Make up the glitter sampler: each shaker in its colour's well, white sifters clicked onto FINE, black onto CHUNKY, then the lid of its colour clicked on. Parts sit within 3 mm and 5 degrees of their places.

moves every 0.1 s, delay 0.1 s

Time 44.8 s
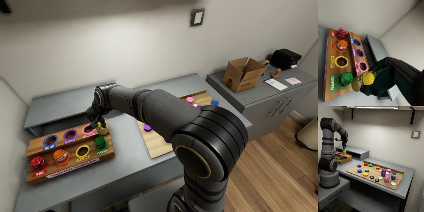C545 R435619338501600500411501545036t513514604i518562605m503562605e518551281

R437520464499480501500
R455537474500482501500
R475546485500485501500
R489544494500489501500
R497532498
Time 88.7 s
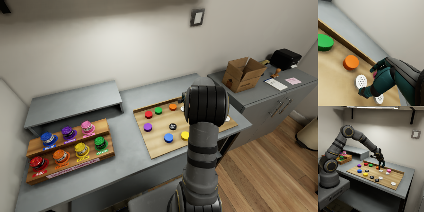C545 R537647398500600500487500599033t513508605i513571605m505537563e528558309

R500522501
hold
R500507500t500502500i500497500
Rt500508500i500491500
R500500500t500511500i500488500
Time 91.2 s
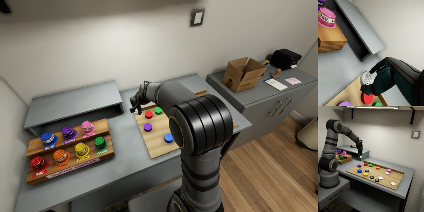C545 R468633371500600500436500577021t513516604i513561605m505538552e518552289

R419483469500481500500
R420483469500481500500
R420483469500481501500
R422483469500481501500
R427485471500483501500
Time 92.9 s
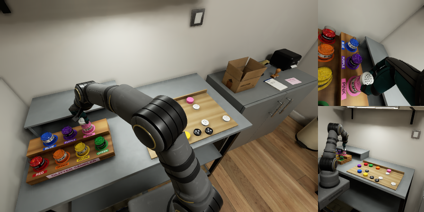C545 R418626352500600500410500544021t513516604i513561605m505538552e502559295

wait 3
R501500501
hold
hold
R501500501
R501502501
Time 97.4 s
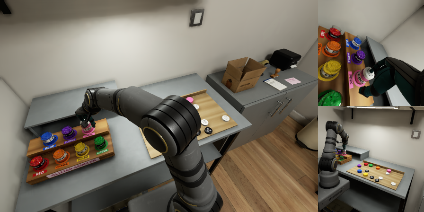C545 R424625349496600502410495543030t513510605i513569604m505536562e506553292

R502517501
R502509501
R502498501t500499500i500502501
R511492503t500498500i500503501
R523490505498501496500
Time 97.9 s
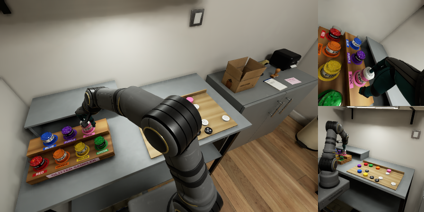C545 R425627350497600501410497544031t512510605i512569606m505536562e507555292

R542493509499503497500i500502500
R560500512499505499500i500500499
R572509514499506499500i500499499
R580515516500507500500
R583518515500508499500
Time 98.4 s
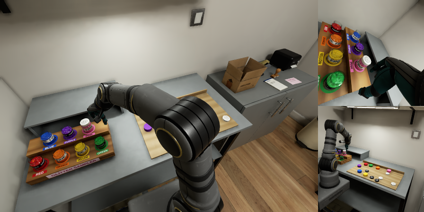C545 R443626352499600500412500548033t512508605i512571606m505536562e517552286

R584519516500508499500
R585520516500508499500
R585520516500508500500
R585520516500508500500
R584520515500508500500
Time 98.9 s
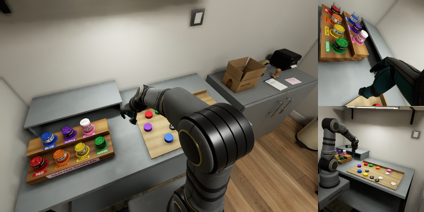C545 R474633358500600500418500557033t512508605i512571605m505536562e524550281

R584520516500508500500
R584520516500507499500
R580520515500507499500
R575520514499507499500
R563522511499506500500
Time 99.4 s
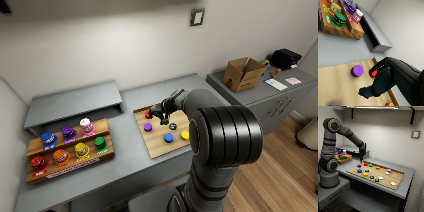C545 R504641364500600500423500564033t512508605i512571605m505536562e526551285

R549524509500505500500
R532520506
hold
R508506502500501499500
hold
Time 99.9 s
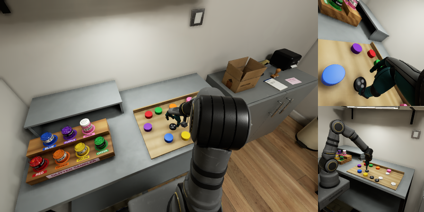C545 R520648366499600500427499568033t512508605i512571605m505536562e527552291

hold
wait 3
R499500500
R498501500
hold
hold
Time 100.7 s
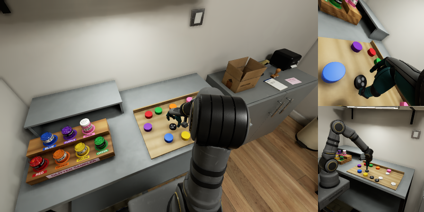C545 R520648366500600500427500568033t512508605i512571605m505536562e527552291

hold
hold
R501510500
R501520500
R501524500
R500521500
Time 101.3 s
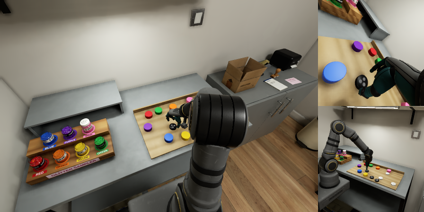C545 R520651366500600500427500568033t512508605i512571605m505536562e527553294

R500513500
Rt500502500i500497500
Rt500508500i500492500
R500500501t500512500i500488500
Rt500511500i500488500
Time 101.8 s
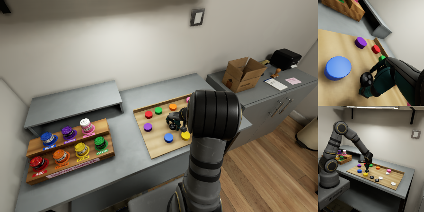C545 R520656366500600500427500568027t512512605i512566605m505536562e526554296

Rt500511500i500489500
Rt500502499i501496499
R499498500t501507498i502491498m500500498
R492491499t501513497i502486496m500500497
R481481497500499500500
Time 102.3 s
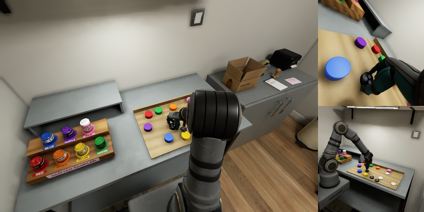C545 R520655366500600500427500568021t512515605i513561606m505536561e526554296

R462474493500497500500t501516497i501486497m500500497
R444470490500496500500i502486497m500500497
R429470487500495500500
R420470486500494500500
R416470485500493501500m500500497
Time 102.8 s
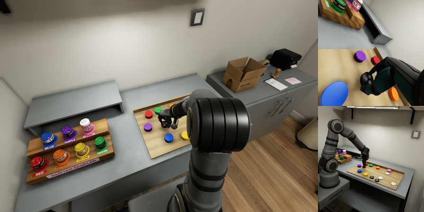C545 R503646363500600500424500566021t513516605i512561605m505536557e525551286

R414470485500493501500
R413470485500493501500
R413471484500493501500
R413471484500493501500m500501499
R413471484500493501500
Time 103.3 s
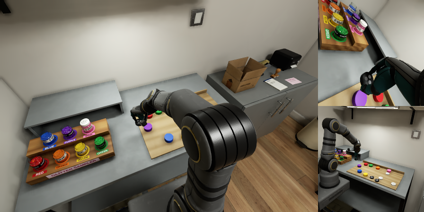C545 R471635358500600500419500558021t513516605i513561605m505536554e522551283

R413471484500494501500
R413472484500494500500
R412474484500494500500
R412476484500493501500
R412479484500493501500e456517517
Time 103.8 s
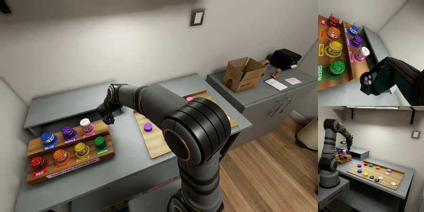C545 R439625352501600500414501551021t513516605i513561605m505537553e512553288

R412484484500494501500
R417492484500494501500
R425501486500495501500
R442511489500495501500
R460518493
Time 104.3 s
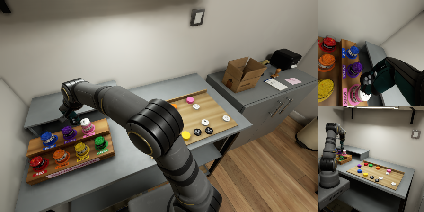C545 R408621346501600500410501544021t513516605i513561605m505537553e495562294

R477517496
hold
hold
hold
hold
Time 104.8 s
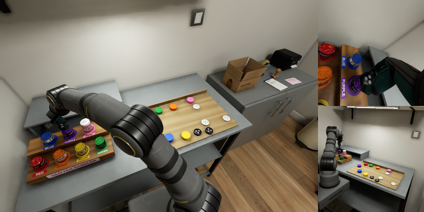C545 R400626345500600500409500542021t513516605i513561605m505537553e491566295

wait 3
R502499501
hold
R502498501
hold
hold
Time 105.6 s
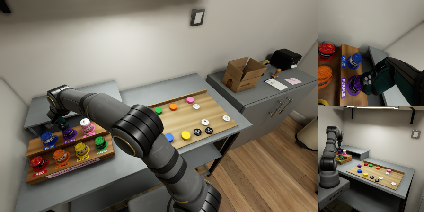C545 R400626345500600500409500542021t513516605i513561605m505537553e491565295

R501499501
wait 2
R502501501500500502500
R502502500500500506500
R502504500500500507500
R502505500
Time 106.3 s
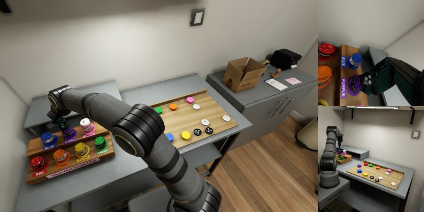C545 R400626345496600500409497542021t513516605i513561605m505537553e492564296

R501507501500500504500
R501508501
R501507500
hold
R501502500
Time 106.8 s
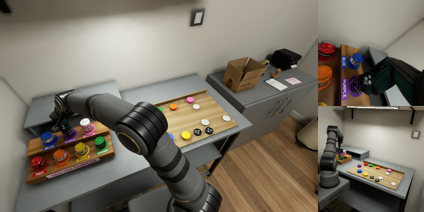C545 R400629345493600500409494542021t513516605i513561605m505537553e493564296

hold
hold
Rt501509499i501491499
Rt500502500i500498500
Rt500499500i500501500
Rt500498500i500501500
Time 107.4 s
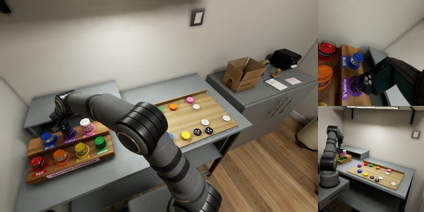C545 R400629345493600500409494542022t512515605i512562606m505537553e493564296

Rt500498500i500501500
Rt500497500i500502500
Rt500496500i500505500m500499503
Rt500497500m500500505
Rt500499500i500503500m500499506
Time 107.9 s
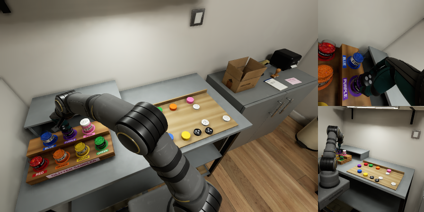C545 R400629345493600500409494542029t512511605i512567606m505537556e493564296

Rm500500505
R501497501t500499500i500501500m500500504
R501491501
R502486500m500500502
R504485499
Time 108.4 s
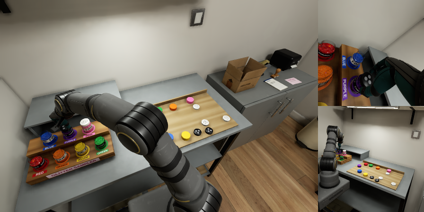C545 R400627345493600500409494542030t512510605i512569606m505536562e493564296

R509488497
R517494493
R522500491
R520504492
R514508495
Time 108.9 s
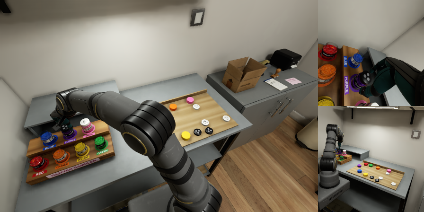C545 R405625342493600500409493542030t512510605i512569606m505536562e498560293

R508513498
R504517499
R502519500
R502522500
R501520501i501498500
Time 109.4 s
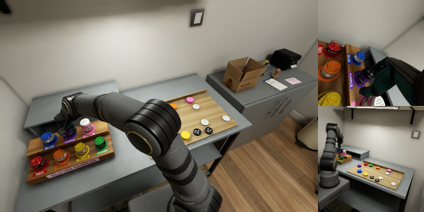C545 R406627342490599501410490542031t512510605i512571605m505536562e499559294

R501520501
Ri501497500
hold
Ri501496501
hold
R501513501
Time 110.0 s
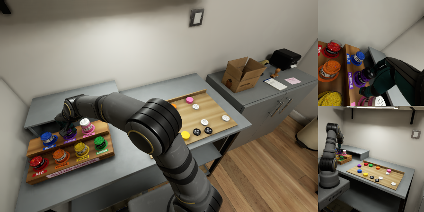C545 R406626342488599502410488541031t512510605i513571604m505536562e499557294

R501501501i501495502
R505491502497500494500t501498500i501497502
R515484506497501495500
R530482512498504496500
R549484520499510498500i500499500
R565493527499515498500i499502500
